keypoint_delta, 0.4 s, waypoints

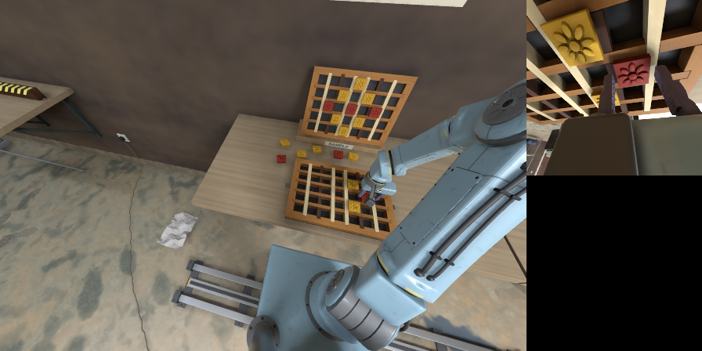R 394 608 349, 0 100 -1, 97 0 -25, 51. Base. Camera 657, 0 81 59, 100 0 0

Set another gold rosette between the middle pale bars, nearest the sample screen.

R507479559500499501499499500 B500500500
